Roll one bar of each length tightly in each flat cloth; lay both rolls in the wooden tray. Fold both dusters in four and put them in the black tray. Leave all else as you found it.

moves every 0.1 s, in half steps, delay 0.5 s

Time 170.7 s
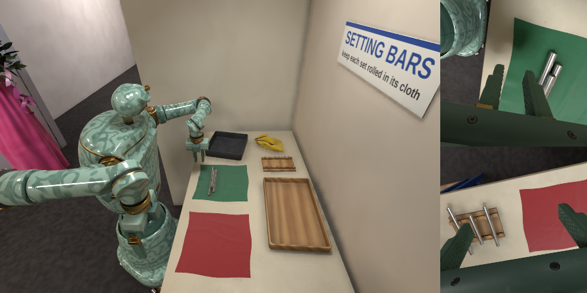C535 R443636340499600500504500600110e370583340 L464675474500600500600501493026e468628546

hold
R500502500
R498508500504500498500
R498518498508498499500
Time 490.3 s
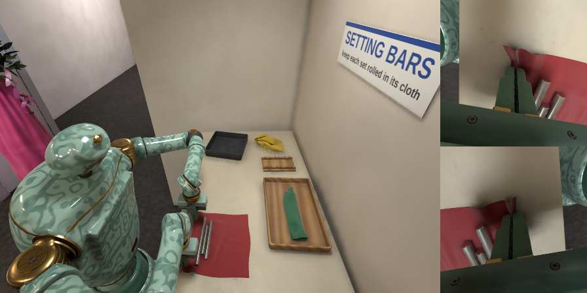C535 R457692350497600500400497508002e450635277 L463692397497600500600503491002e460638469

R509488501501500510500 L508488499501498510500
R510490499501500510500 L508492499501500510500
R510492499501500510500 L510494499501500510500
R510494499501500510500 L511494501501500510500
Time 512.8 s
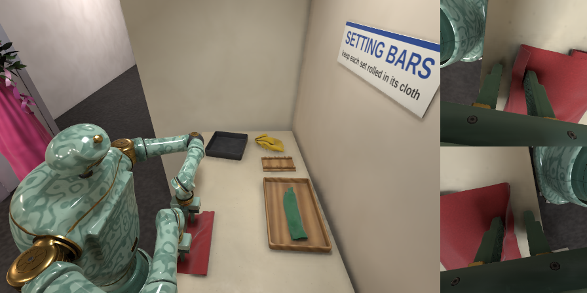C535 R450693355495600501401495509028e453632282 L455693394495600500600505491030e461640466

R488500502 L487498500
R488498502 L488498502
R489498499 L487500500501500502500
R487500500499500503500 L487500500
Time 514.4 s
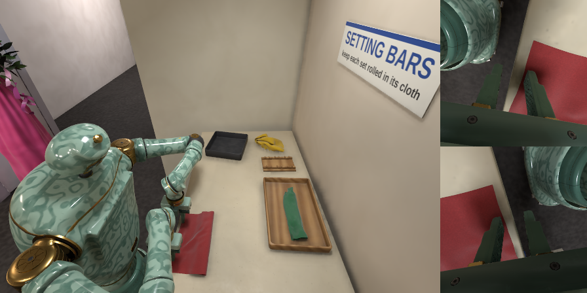C535 R440693355492600501401492509028e454632283 L445693395493600501599507491030e462642465

R533482491499500496500 L532482502501500496500
R539488490499500496500 L539488504501500496500
R538490488501500496500 L541490503
R538490488501500496500 L541490503499500496500
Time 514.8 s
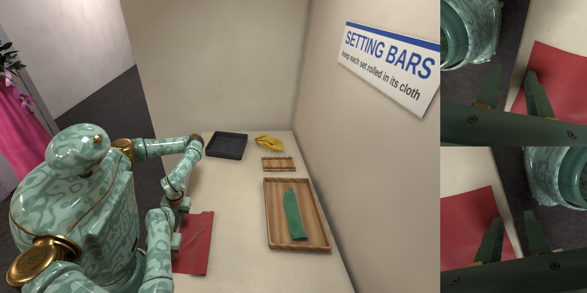C535 R441692355493600501401493509028e454631283 L445692395493600500599507492030e462641465

R538492488499500496500 L540492502
R539494490499500496500 L540494502501500496500
R539496491 L540496502501500496500
R539500491 L540500502
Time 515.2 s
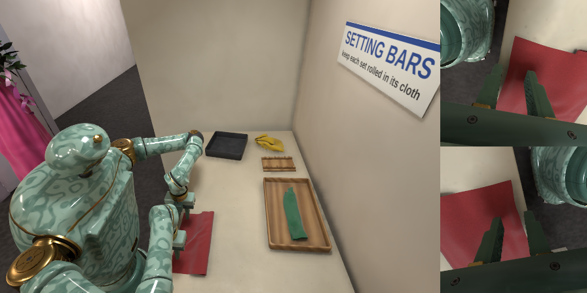C535 R447687353496600500400496509028e452628281 L452687395496600500600504491030e461637467

R538504494499500498500 L540506502
R538508494 L540508500
R536508495 L535506499
R522504495 L521502500
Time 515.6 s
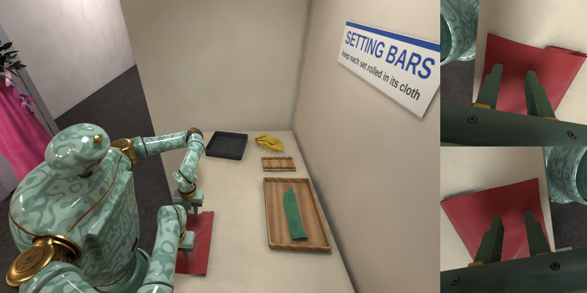C535 R456686351498600500400498509028e451627278 L461686396498600500600502491030e461635468

L508500499
hold
hold
R500500500 L498500501
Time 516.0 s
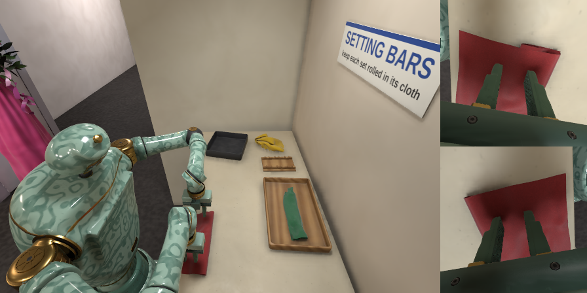C535 R465687350499600500400499509028e451629278 L471687396499600500600501491030e461634468

R500504500 L498504501
R498508501 L498508501
R498510501e499516498 L498512501
R498510501 L498510501
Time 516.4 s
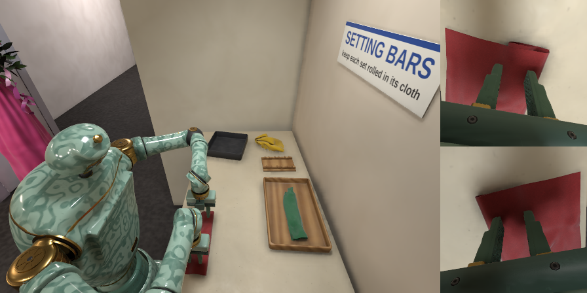C535 R467687349499600500400499509028e451629278 L473687396500600500600500491030e461634467

R499510498 L500508500
R499506498 L500506500
R498506501 L500506500
R498506501 L498504501
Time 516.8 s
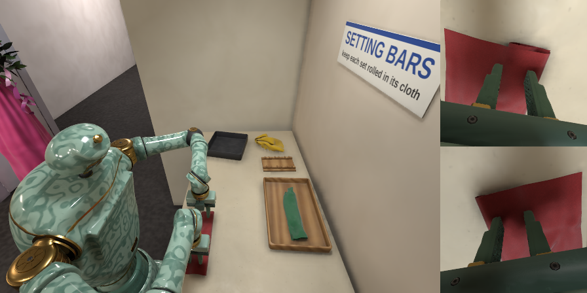C535 R467688349499600500400499509028e451630278 L472688396500600500600500491030e461634467

R498506501 L498504501
R500504500 L498506501
R500504500 L500506500
R498506501 L500506500
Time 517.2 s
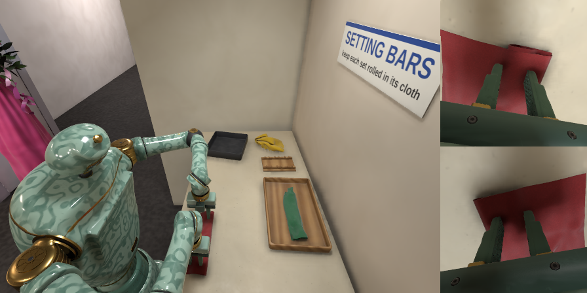C535 R467690349499600500400499509028e451633278 L473690396500600500600500491030e461636467

R498506501 L498506501
R498504501 L498504501
hold
hold
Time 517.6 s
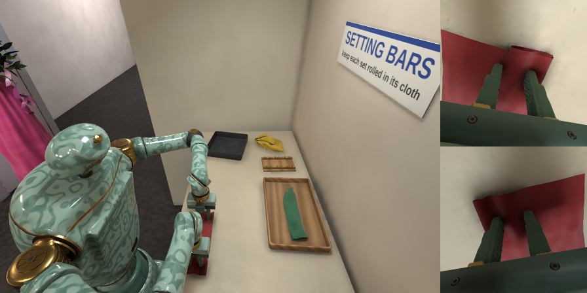C535 R467691349499600500400499509028e451633278 L472691396500600500600500491030e461636468

hold
R500500500500500500492 L500500500500500500492
R502500499 L502500499
R502500499500500500492 L500500500500500500492
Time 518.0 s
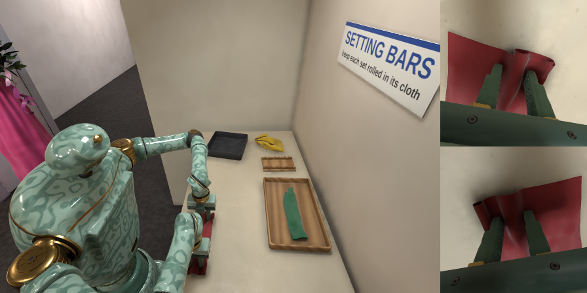C535 R467692349499600500400499509028e451634278 L472692396500600500600500491030e461637468

hold
R497500499500500500493 L500500500500500500493
hold
R500500500500500500493 L498500501500500500493
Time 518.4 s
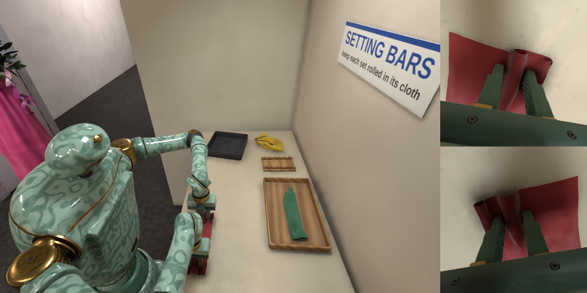C535 R467693349499600500400499509020e451634278 L473692396500600500600500491022e461637468

hold
hold
L500500500
hold
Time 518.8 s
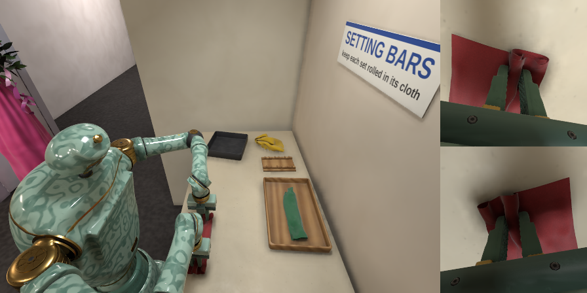C535 R467693349499600500400499509016e451634278 L473692396500600500600500491016e461637468

hold
R500492500 L502490499
R504482499 L504482499
R506476500 L506476500
R508476499 L508476499
R510478499 L511478501
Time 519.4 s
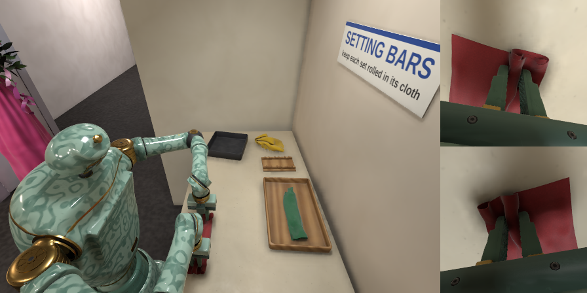C535 R467693349499600500400499509016e451634278 L473692396500600500600500491016e461637468

R512480498 L513480500
R512482498499500498500 L513482500499498498500
R512482498500500494500 L513482500500498494500
R510482499499500492500 L511482501499500492500
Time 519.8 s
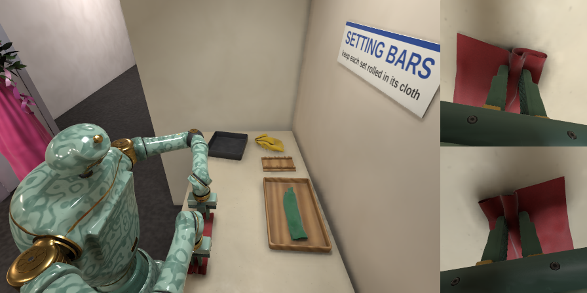C535 R468690349499600500400499509016e451632278 L474690396500600500600500491016e461636467

R510482499499500492500 L510482499499500492500
R510484499498500492500 L510484499499500492500
R508484499499500492500 L508482499501500491500
R506484500499500492500 L506482500499500492500
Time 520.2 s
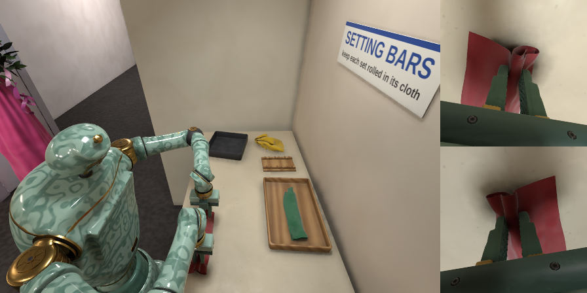C535 R471686349500600500400500509016e451630279 L476686396500600500600500491016e462633467

R506482498499500492500 L506484500499498492500
R506482500499500492500 L506484500499498492500
R506482500499500492500 L506484500499500490500
R504484499499500492500 L506482500499500490500
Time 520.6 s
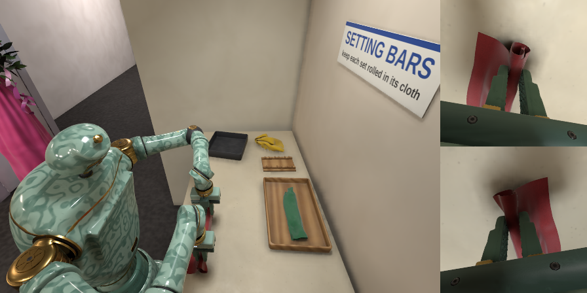C535 R474683349505600500401505509016e451628279 L479683396506600499599494491016e462631467

R504484499499500492500 L504484501499500492500
hold
R500494500499500498500
hold
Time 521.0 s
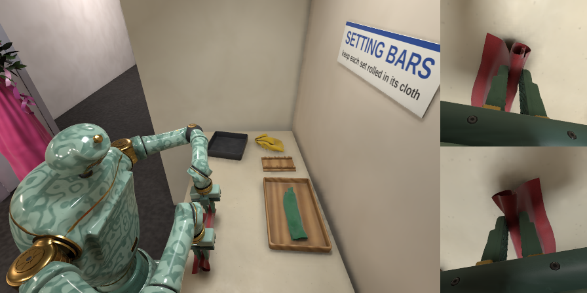C535 R475680349511599500401511509016e451626278 L481680396511599499599489492016e462629467

L498496501
L498496501
hold
hold
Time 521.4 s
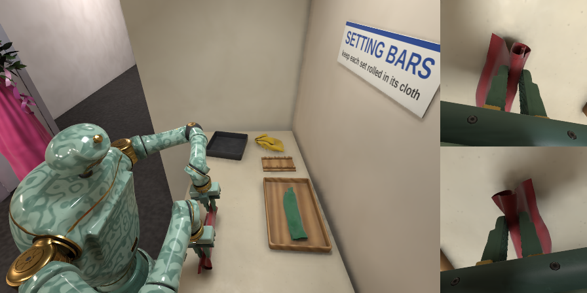C535 R476677349516599499402516509016e451624278 L482677396517599499598483491016e461627468

hold
hold
hold
hold
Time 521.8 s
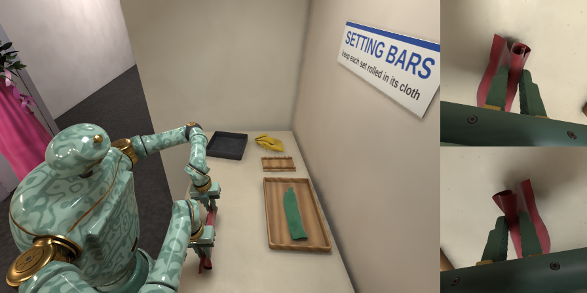C535 R477677349517599499402517509016e451624278 L482677396517599499598483491016e461627468

hold
hold
R506486498499500496500 L506486500501500496500
R516476497500500494500 L516476499500500494500
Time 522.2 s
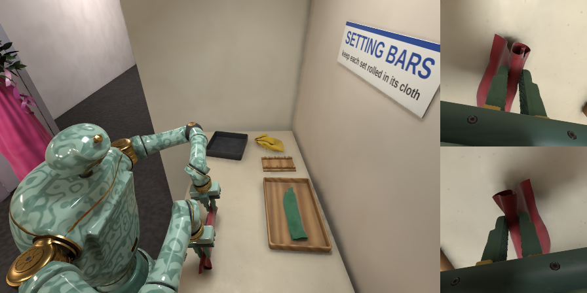C535 R477677349516599499402516509016e451624278 L482677396517599499598483491016e461627468

R520470498499500492500 L521470500499498492500e499474498
R520470498499500492500 L519470500499498492500
R518468498499500492500 L519470500499500492500
R518470498499500492500 L519470500499500492500
R518470498499500492500 L519470500499500492500
R520470498499500492500 L521470500501500491500
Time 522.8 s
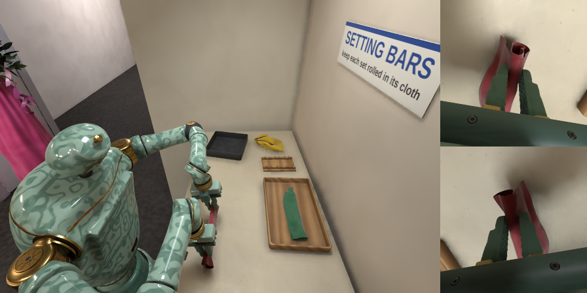C535 R479675348519598499402519509016e451623278 L484674396520598499598480491016e461626467

R520470498498500492500 L521470500501500491500
R518472496498500492500 L516472499499498492500
R510480497 L511480501
hold
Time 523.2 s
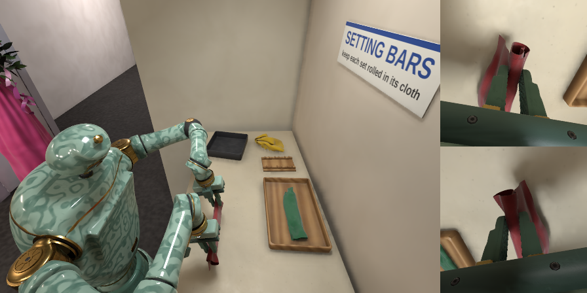C535 R483669348525597499403525509016e451620278 L488669395525597498596475492016e461622467

R499496498499500498500
hold
hold
hold
